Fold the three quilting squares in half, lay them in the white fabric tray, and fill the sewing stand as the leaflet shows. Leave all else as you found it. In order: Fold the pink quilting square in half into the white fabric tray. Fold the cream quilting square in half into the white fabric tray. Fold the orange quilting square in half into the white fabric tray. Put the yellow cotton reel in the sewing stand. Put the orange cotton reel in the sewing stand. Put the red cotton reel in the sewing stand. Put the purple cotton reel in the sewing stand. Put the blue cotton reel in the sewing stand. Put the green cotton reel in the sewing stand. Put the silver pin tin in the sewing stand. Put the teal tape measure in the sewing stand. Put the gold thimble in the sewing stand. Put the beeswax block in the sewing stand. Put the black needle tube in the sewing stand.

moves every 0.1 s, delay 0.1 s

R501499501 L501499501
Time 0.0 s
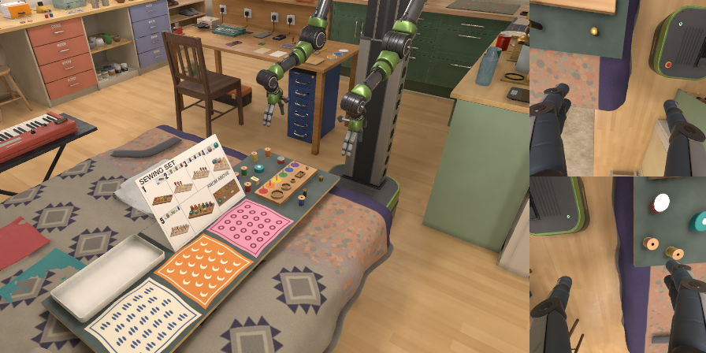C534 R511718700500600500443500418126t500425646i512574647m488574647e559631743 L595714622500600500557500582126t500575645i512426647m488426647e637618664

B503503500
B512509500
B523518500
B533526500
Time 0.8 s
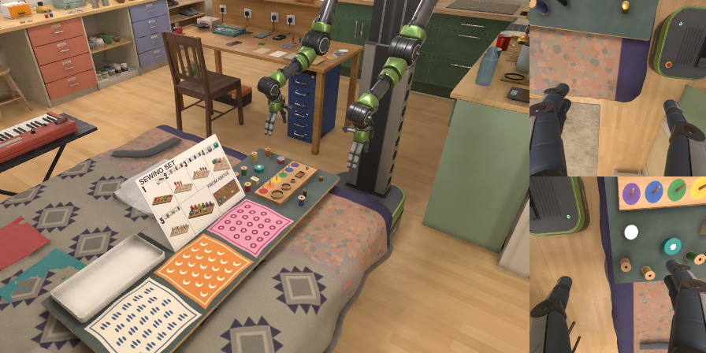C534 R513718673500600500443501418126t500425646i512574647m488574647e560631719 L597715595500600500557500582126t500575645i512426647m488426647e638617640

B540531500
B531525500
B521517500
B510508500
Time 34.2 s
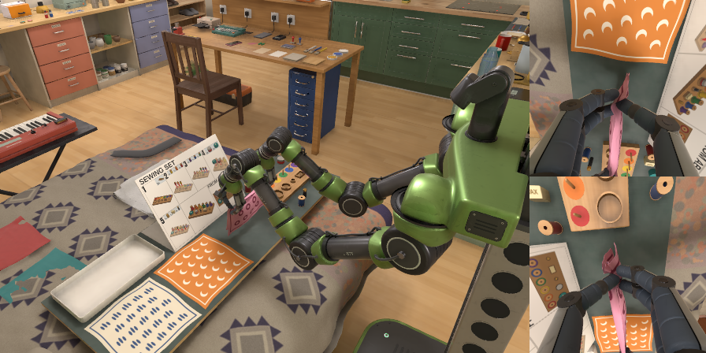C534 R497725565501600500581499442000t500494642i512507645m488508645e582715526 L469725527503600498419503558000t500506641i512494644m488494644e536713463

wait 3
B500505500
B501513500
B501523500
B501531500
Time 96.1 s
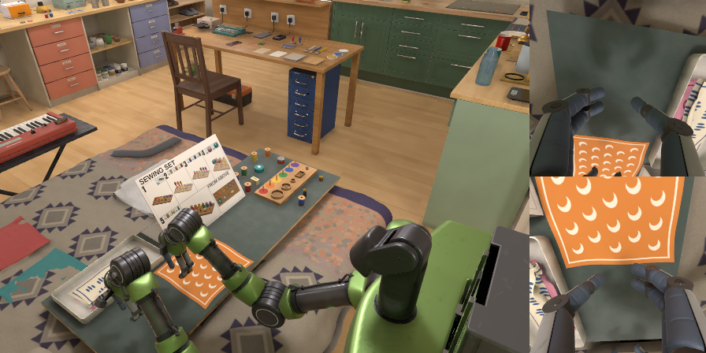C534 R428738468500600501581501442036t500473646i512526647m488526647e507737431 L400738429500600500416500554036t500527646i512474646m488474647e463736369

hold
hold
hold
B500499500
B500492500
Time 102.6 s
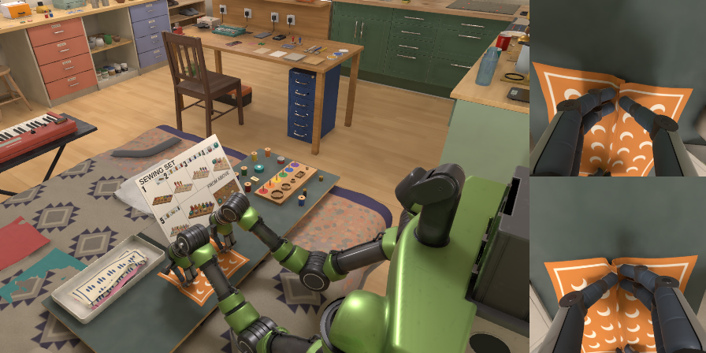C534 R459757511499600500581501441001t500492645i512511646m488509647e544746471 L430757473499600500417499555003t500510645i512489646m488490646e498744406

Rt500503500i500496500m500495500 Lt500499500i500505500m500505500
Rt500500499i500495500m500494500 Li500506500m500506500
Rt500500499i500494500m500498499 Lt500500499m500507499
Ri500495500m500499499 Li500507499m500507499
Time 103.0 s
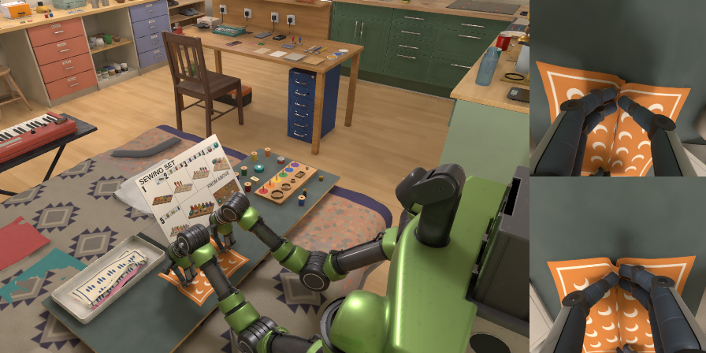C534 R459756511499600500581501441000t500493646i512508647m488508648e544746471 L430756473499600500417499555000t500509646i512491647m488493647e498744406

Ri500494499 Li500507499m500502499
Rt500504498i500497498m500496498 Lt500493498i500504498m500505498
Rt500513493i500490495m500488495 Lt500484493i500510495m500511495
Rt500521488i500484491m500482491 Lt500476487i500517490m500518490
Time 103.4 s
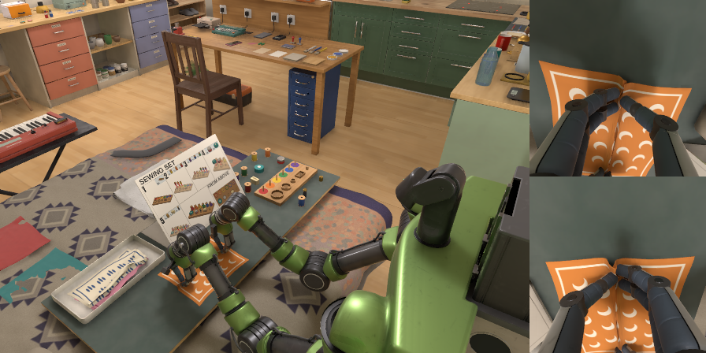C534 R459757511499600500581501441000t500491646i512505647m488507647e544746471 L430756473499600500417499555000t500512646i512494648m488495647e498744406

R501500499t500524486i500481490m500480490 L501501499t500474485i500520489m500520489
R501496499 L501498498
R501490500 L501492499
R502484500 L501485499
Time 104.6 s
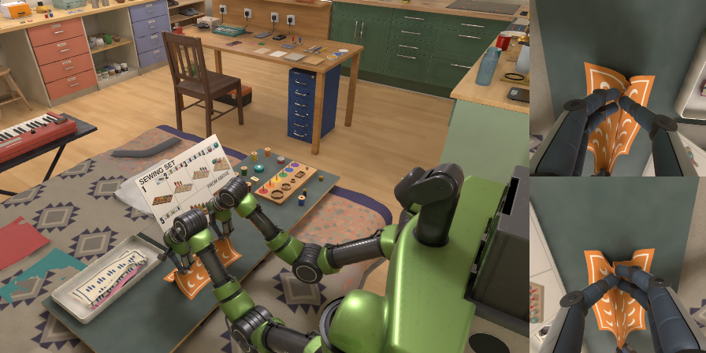C534 R458740511499600501581501441000t500493645i512505646m488505646e538739473 L430741473499600500417499555000t500510646i512494647m488495647e494737411

R496470503502501502500 L497469501501499502500
R495470504502500502500 L497470502502499502500
R495472503502500502500 L497472502502499502500
R496475503502500502500 L497476501502499502500
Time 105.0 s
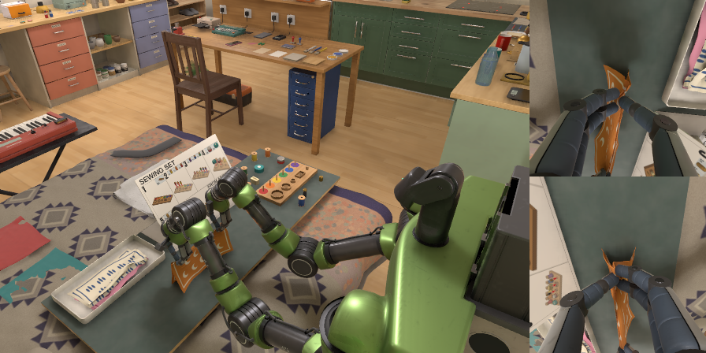C534 R457730512497600502580504441000t500493645i512505646m488505646e534733475 L429730474497600502416497554000t500510646i512494647m488495647e491731413

R497481503501500502500 L498480501501500502500
R498485502501500502500 L499485500501500502500
R499491501 L500491500
hold
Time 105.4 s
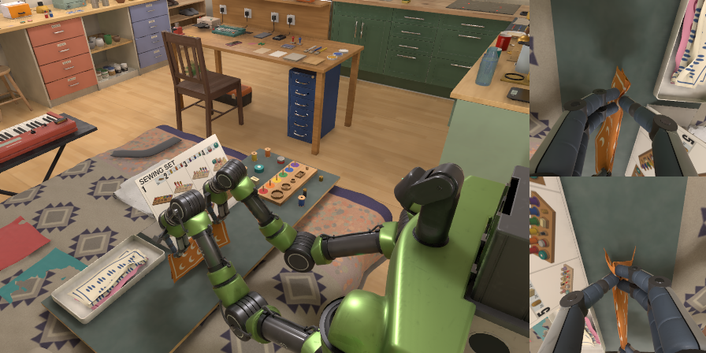C534 R455723513495600503580506441000t500493645i512505646m488505646e532728476 L427723474495600504416494554000t500510646i512494647m488495647e490727415

hold
hold
R501500500
hold
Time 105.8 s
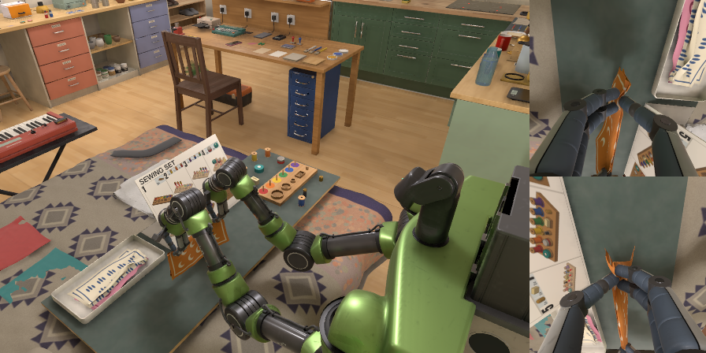C534 R455722514494600504580507441000t500493645i512505646m488505646e531728476 L427722475494600504416493554000t500510646i512494647m488495647e490727415

B500501500
L501500499 B500509500
B500521500
B500536500
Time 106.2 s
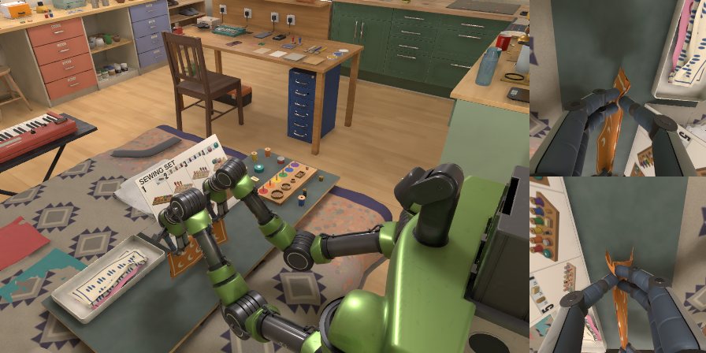C534 R454722513494600503580507441000t500493645i512505646m488505646e531728475 L427722474494600504416493554000t500510646i512494647m488495647e489727414

B501548500
L499500496 B501557500
B501561500
B500562500
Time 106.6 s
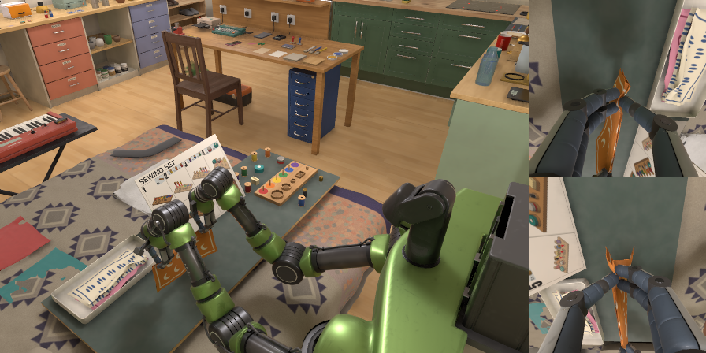C534 R443722497494600504580507441000t500493645i512505646m488505646e520728460 L416722458494600504416493554000t500510646i512494647m488495647e478727399

B500559500
B500552500
B501543500
B501531500
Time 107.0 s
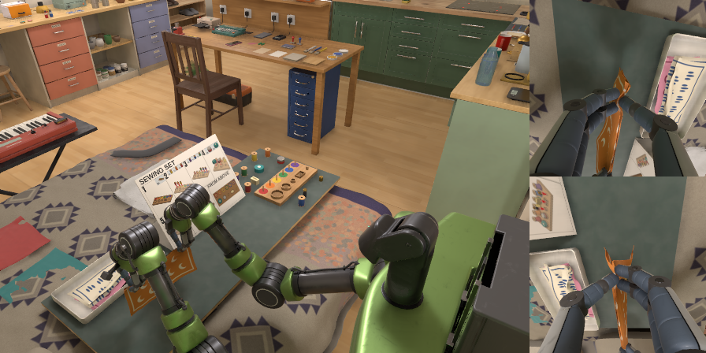C534 R429722476494600504580507441000t500493645i512505646m488505646e506728439 L401722437495600504416493554000t500510646i512494647m488495647e464727379

B500517500
hold
hold
hold
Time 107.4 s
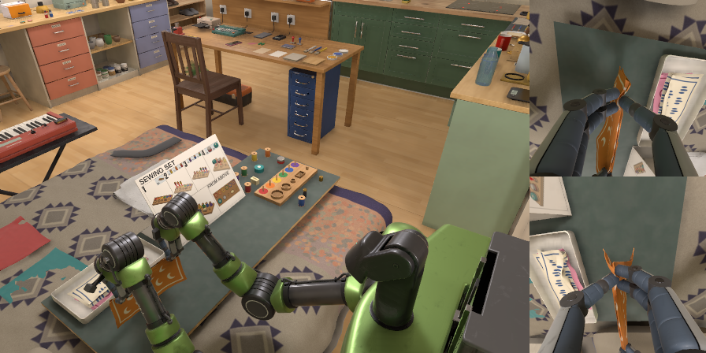C534 R424722469495600504580507441000t500493645i512505646m488505646e501728432 L396722430495600504416493554000t500510646i512494647m488495647e459727371

hold
hold
hold
hold
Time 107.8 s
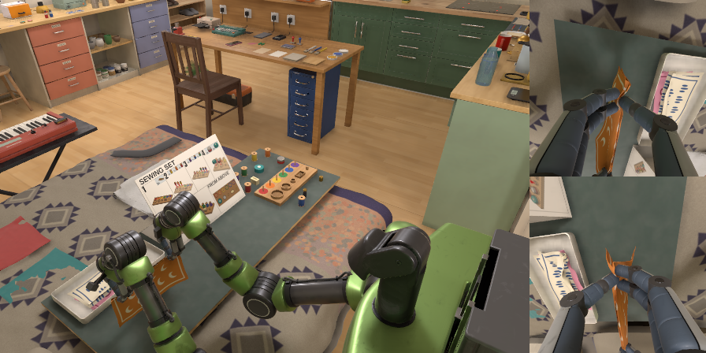C534 R424722470494600504580507441000t500493645i512505646m488505646e501728432 L397722431494600504416493554000t500510646i512494647m488495647e459727372

hold
R502501499 L502501499
R501500500 L501500499
R498499501501500501500 L498499501501500501500
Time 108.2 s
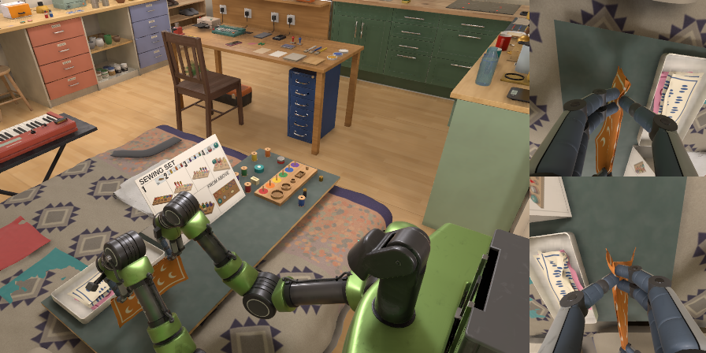C534 R424722470494600504580507441000t500493645i512505646m488505646e501728432 L397722431494600504416493554000t500510646i512494647m488495647e459727372

R495498504501500502500 L494497503501500502500
R490497507502500503500 L489496506502500503500
R486496510503500504500 L485495509503500505500
R482494512504499506500 L481495511504500506500
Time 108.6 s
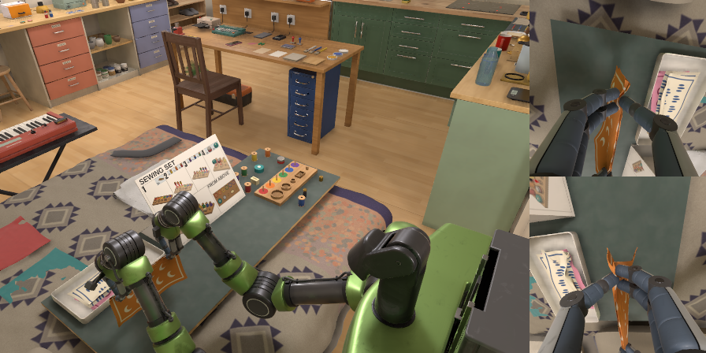C534 R422722471493600505580509441000t500493645i512505646m488505646e500727432 L395722432493600505416491554000t500510646i512494647m488495647e459726372

R479494514505499507500 L478494513505500507500
R477494515506499508500 L477494514505500508500
R477494516506500508500 L476494515505500508500
R477495516506500508500 L476495515506500508500
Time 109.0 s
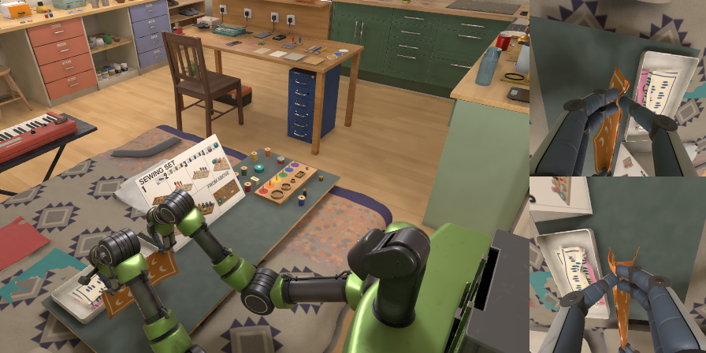C534 R415720475486599509580517442000t500493645i512505646m488505646e499724433 L388720437486599510417483553000t500510646i512494647m488495647e457724372

R477497516506500508500 L476496515506500509500
R476498516506500509500 L476497515506500509500
R476499516506500509500 L476499515506500509500
R476500516506500510500 L476500514506500509500
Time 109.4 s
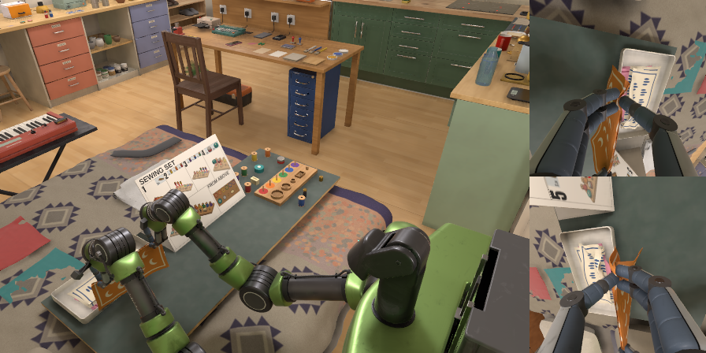C534 R407719481478596515578527444000t500493645i512505646m488505646e499722434 L379718442477596516419473552000t500510646i512494647m488495647e456721373

R477501516507500510500 L476501514507500510500
R477501516507500510500 L476501515507500511500
R477501516507500510500 L476502515507500511500
R477502516507500510500 L477502515507500511500
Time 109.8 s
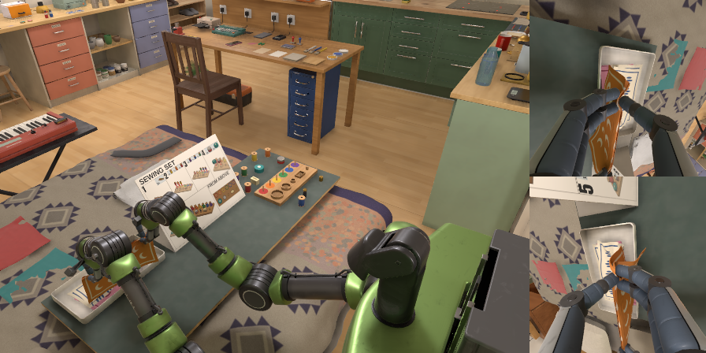C534 R399719487468592522575539446000t500493644i512505646m488505646e498722435 L371718447468592522423461550000t500510646i512494646m488495647e455721372

R477502516507500510500 L477502514507501511500
R477503516507500510500 L477502514507501511500
R478503516507500511500 L477503514507501511500
R478503516507500511500 L478503514507500510500
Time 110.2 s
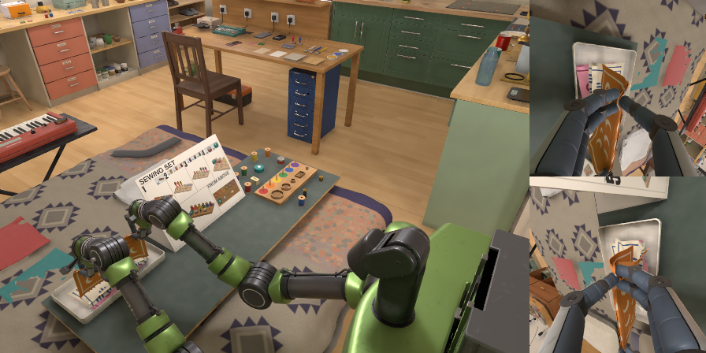C534 R390719492458586528570550450000t500494644i512505646m488505646e498721435 L363719453458586529428449547000t500510646i512494646m488495647e455720372

R479504516508501511500 L478504514506500510500
R479505516508501511500 L478505513506500511500
R480507516508501511500 L478507512507500511500
R481509516507501511500 L478510511507500511500
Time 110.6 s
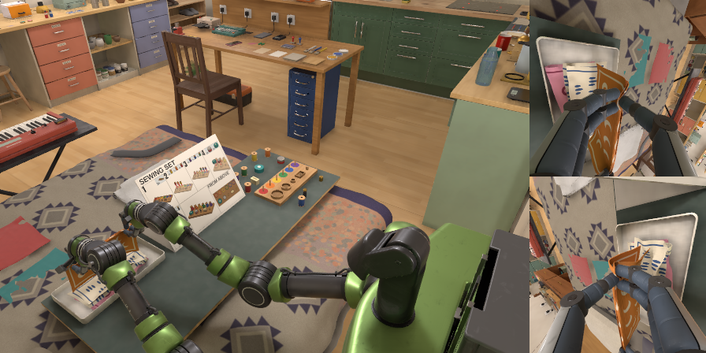C534 R382720498449578535563562454000t500494644i512505646m488505646e498720436 L355720459449578535434438543000t500510646i512494646m488495647e454719372

R483510515507501510500 L480511510506500511500
R487510513506501509500 L483510507506500510500
R491509510506501508500 L488508503505499509500
R496506507505501507500 L492505500504499507500
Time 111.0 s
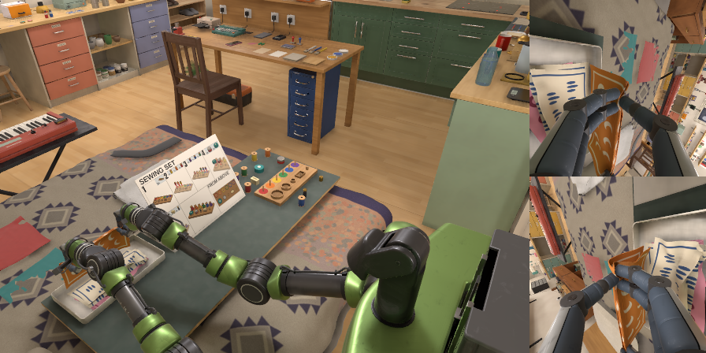C534 R375723503441570541556572458000t500494644i512505646m488505646e497717436 L347723464440569540442428538000t500510646i512494646m488495647e453716373

R501504503 L497504498503499505500
R505501500502500503500
hold
hold
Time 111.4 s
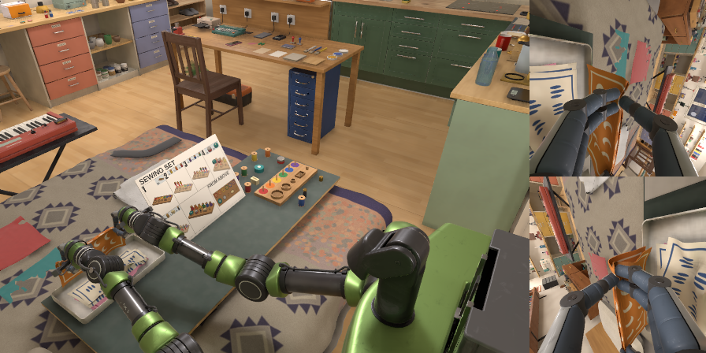C534 R371726506438564544551577461000t500494644i512505646m488505646e496715437 L343725467436564542447423535000t500510646i512495646m488495647e452713373

R511497498
hold
hold
hold
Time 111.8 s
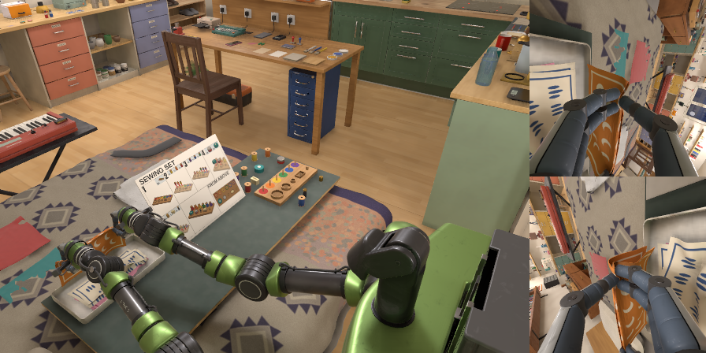C534 R370726506437564545551577461000t500494644i512505646m488505646e496714437 L343726467436564543447423535000t500510646i512495646m488495647e452713373

hold
hold
hold
hold
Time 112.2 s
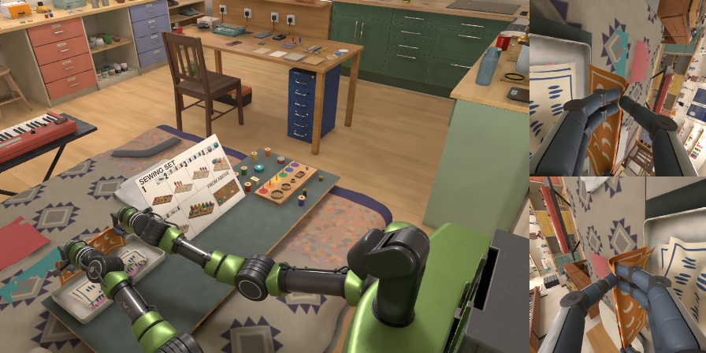C534 R370726506437564545551577461000t500494644i512505646m488505646e496714437 L343726467436564543447423535000t500510646i512495646m488495647e452713373

hold
hold
R512499497 L508499489
R512502497 L508502489
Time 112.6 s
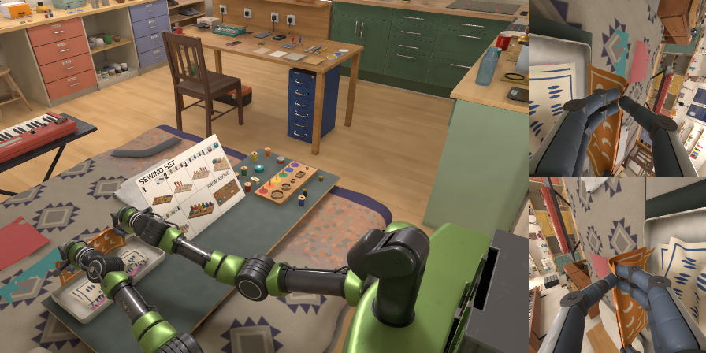C534 R370726506437564545551577462000t500494644i512505646m488505646e496714437 L343726467436564543447423535000t500510646i512495646m488495647e452713373

R513507496 L509506489
R513509496 L509509488500500500500
R515512495499500499500 L511511487499500499500
R516512495499500498500 L512511486499500498500
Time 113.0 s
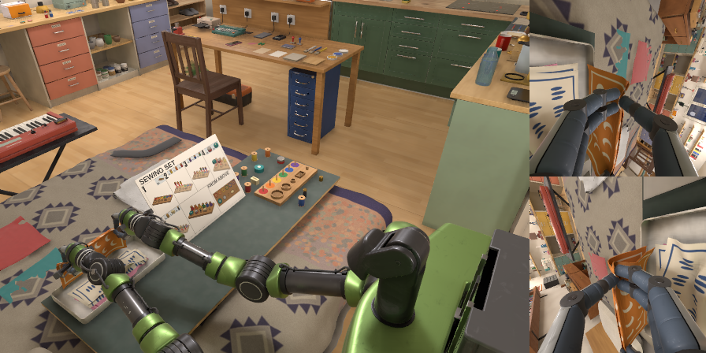C534 R371728506437564545551577462000t500494644i512505646m488505646e497716437 L343728466436564542447423535000t500510646i512495646m488495647e452714373

R518510494498501496500 L513510485498500497500
R519508492497500495500 L515508485497501495500
R520507490495500493500 L516507484495501493500
R521507489494499492500 L517507484494501492500
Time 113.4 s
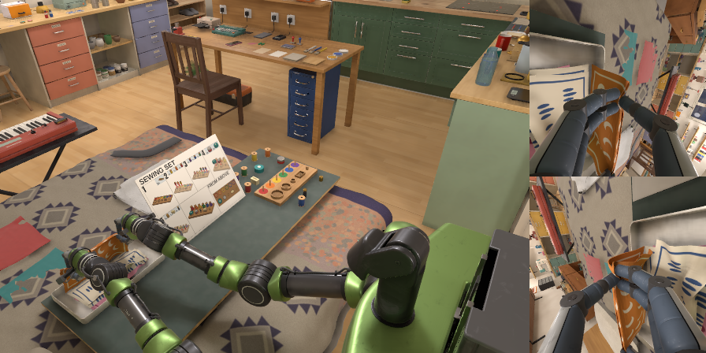C534 R373733504439567543553575460000t500494644i512505646m488505646e498720436 L346733465438567542445425537000t500510646i512495646m488495647e454719372

R520507489494499492500 L517508486495500492500
R518509490495500492500 L516510487495500492500
R516510491496500493500 L515510489495500493500
R515512491496500493500 L514512489495500493500
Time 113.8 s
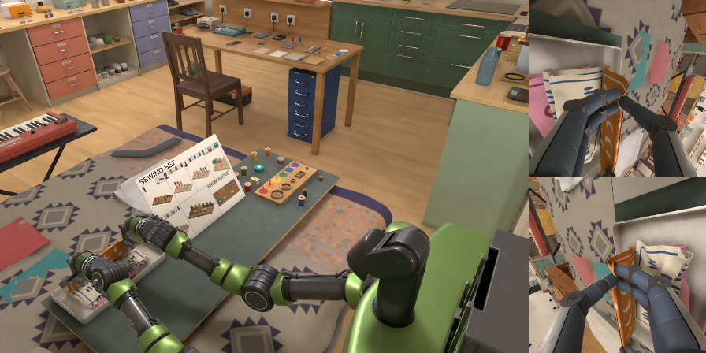C534 R378736500445574538560567456000t500494644i512505646m488505646e500724435 L351736461445574538439433542000t500510646i512494646m488495647e455724370

R515513491495500493500 L514512490495500493500
R514513492495500493500 L513513490495500493500
R514513492495500493500 L512513490495500493500
R513514492495500493500 L512514490495500493500
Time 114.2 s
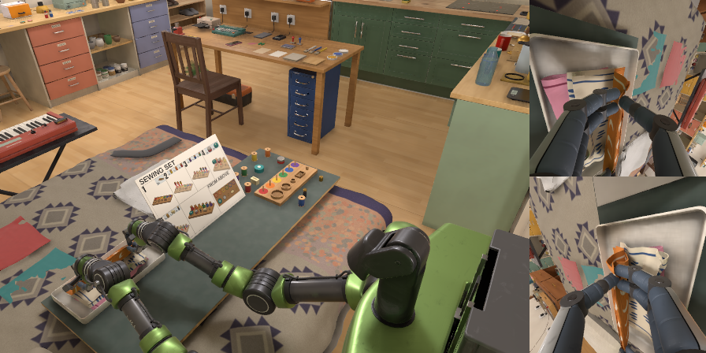C534 R382740498451580534565560453000t500494644i512505646m488505646e501726434 L355740458451580534434440546000t500510646i512494646m488495647e456726370

R512515493495500493500 L511514491495500493500
R512514493495500492500 L511514492495500493500
R511513494496500493500 L510513493495500493500
R509511495496500494500 L509512493496500494500
